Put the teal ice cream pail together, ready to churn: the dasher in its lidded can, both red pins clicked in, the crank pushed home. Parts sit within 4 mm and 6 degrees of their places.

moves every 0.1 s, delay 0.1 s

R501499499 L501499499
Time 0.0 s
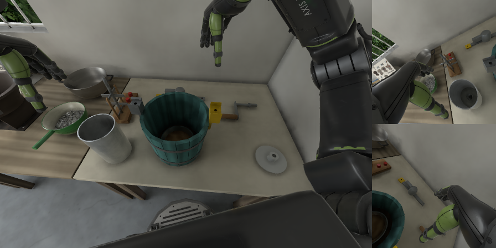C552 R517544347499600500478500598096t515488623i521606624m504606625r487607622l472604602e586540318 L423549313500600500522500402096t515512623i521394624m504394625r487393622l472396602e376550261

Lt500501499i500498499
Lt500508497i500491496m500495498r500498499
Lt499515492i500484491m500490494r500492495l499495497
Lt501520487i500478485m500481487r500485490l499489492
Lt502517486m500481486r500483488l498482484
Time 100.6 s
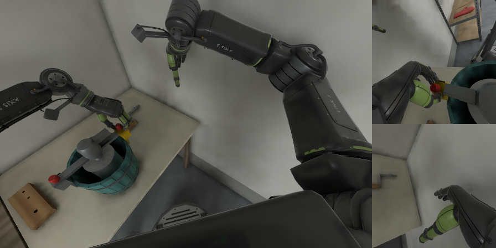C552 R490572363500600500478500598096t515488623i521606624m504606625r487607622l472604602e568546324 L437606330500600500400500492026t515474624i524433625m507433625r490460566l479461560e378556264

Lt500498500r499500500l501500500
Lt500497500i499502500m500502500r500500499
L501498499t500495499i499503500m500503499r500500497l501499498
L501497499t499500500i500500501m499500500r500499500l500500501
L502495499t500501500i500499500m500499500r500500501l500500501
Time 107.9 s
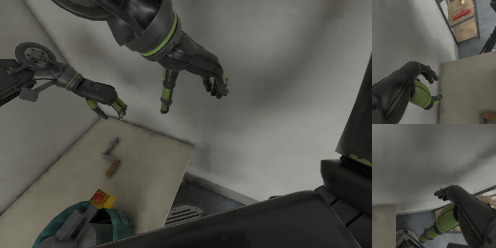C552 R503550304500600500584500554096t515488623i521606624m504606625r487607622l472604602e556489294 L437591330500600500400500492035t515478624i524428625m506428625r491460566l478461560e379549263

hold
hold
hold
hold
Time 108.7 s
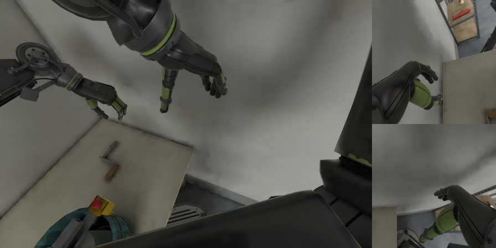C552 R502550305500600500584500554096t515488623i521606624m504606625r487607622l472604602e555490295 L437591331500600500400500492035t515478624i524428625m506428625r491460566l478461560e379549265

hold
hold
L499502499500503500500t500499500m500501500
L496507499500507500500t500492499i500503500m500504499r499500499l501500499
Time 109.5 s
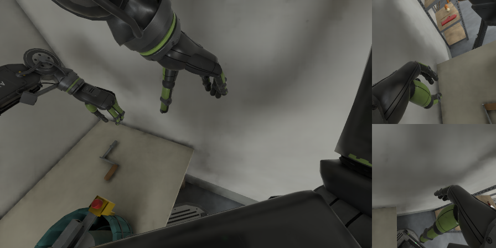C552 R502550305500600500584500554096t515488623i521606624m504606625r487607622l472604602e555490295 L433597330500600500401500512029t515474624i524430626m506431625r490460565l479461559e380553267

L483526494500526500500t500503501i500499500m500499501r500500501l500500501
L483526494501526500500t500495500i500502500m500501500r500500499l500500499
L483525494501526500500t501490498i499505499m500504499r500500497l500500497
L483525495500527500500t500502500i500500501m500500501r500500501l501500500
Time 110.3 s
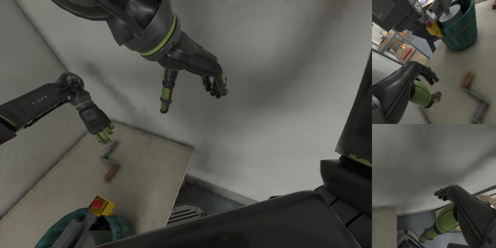C552 R502550305500600500584500554096t515488623i521606624m504606625r487607622l472604602e555490295 L417621326502600501439501579026t515473624i523433626m506432626r490460566l479461559e388562276

L483525495500526499500e510505509
L484525495500526499500e509500508
L483525495500526500500e508502507
L483525495500526500500e507506505
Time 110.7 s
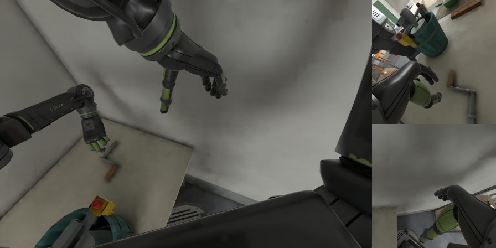C552 R502550305500600500584500554096t515488623i521606624m504606625r487607622l472604602e555490295 L409633324503600500475501597027t515474624i523432626m506432625r490460566l479461560e391565279

L483526494500526499500
L484525494501525499500
L485526495501523500500
L488524496500518500500
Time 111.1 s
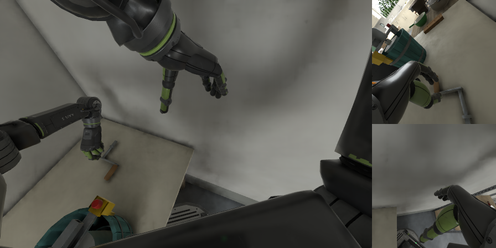C552 R502550304500600500584500554096t515488623i521606624m504606625r487607622l472604602e555490295 L401645322504600499514500599027t515474624i523432626m506432625r490460566l479461560e393568280

L493518497500511500500
L497511498500506500500
L500505499
hold
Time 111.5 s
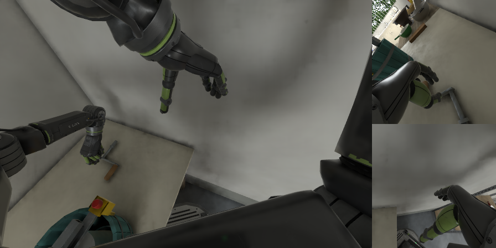C552 R502550305500600500584500554096t515488623i521606624m504606625r487607622l472604602e555490295 L397653321504600499534500594027t515474624i523432626m506432625r490460566l479461560e394571280

hold
hold
L502500500
L504504501501501500500
L505509502
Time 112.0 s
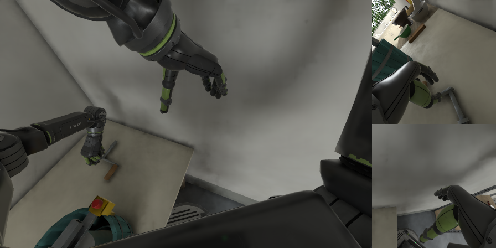C552 R502550305500600500584500554096t515488623i521606624m504606625r487607622l472604602e555490295 L397654321504600498534500594027t515474624i523432626m506432625r490460566l479461560e395572280

L505513502500501501500
L503516500
L502516499500501500500
L501512499
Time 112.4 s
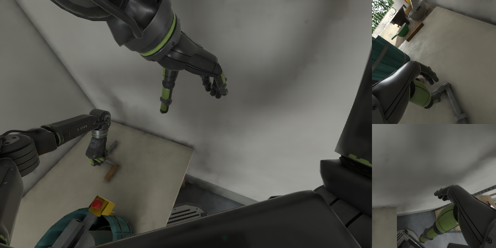C552 R502550305500600500584500554096t515488623i521606624m504606625r487607622l472604602e555490295 L398660322503600499535500594027t515474624i523432626m506432625r490460566l479461560e398575282

L502507499
L501502499
hold
hold
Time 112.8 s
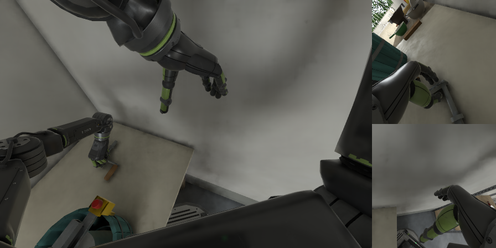C552 R502550304500600500584500554096t515488623i521606624m504606625r487607622l472604602e555490295 L399665322503600499536500593027t515474624i523432626m506432625r490460566l479461560e400578282

Lt500496500i500507499m500505500
hold
Lt500496500i500506500m500505500
Lt500497500i500504500m500505500
Lt500497500i500504500m500505500
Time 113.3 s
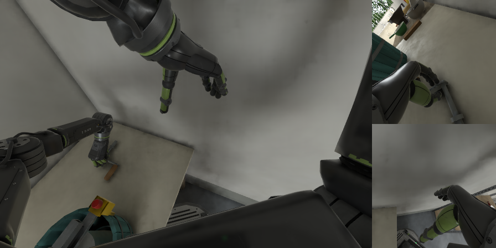C552 R502550305500600500584500554096t515488623i521606624m504606625r487607622l472604602e555490295 L399665322503600499536500593018t515470624i523439625m506437625r490460566l479461560e400578282

Lt500497500i500505500m500505500
Lt500497500i500505500m500505500
Lt500496500i500505500m500505500
Li500506500m500505500
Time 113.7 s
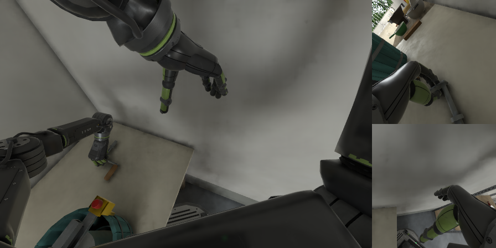C552 R502550305500600500584500554096t515488623i521606624m504606625r487607622l472604602e555490295 L398665322503600499536500593009t515467624i524444626m506442625r490460566l479461560e400578282

Lt500496500m500505500
Lt500499500i500501499m500501499
Lt500493498i499503498m500502498r500500499l500500499
Lt501487496i498506497m500504497r500500497l500500497
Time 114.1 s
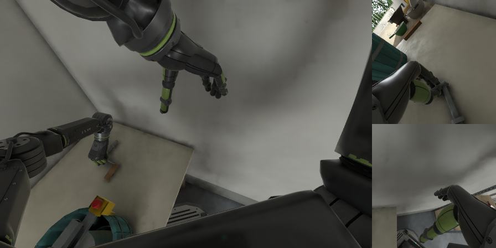C552 R502550305500600500584500554096t515488623i521606624m504606625r487607622l472604602e555490295 L398664322503600499536500593004t515465625i524447626m506447626r490460566l479461560e400578282

Lt502484494i498507497m500506497l501500497
Lt502486495i498508497r500500497
Lt501486495i498509497m499507497r500500497l501499498
Ll501500498
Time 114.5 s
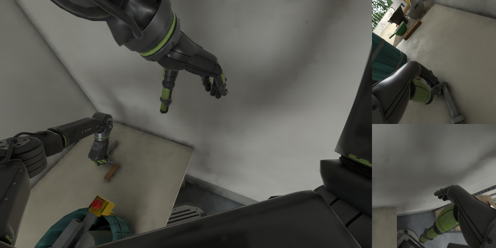C552 R502550305500600500584500554096t515488623i521606624m504606625r487607622l472604602e555490295 L399665322503600499536500593001t515463624i524447625m506447625r490460562l479460556e400578282

Lr500500497l500500498
Lr500500497l500500498
hold
Lt502485495r500499497l500499498
L501496499
